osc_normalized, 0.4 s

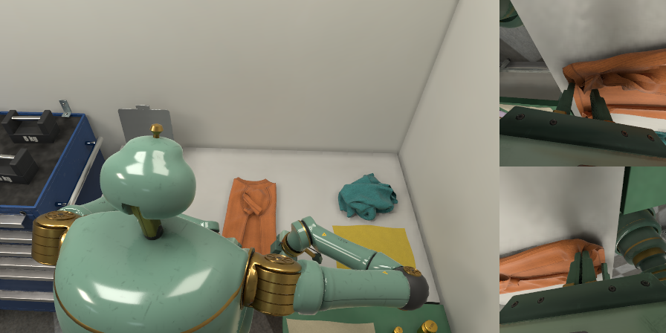R 298 -202 46, -8 41 -91, -99 -17 1, 2. L 260 -115 17, -5 -49 -87, 99 -11 0, 30. Base. Camera -282 -278 1131, 66 16 -74, 23 -97 -1

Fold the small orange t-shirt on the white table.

[0.000, 0.000, 0.000, 0.000, 0.000, 0.000, 1.00, 0.019, -0.005, -0.006, 0.000, 0.000, 0.000, 0.68, 0.000, 0.000, 0.000]
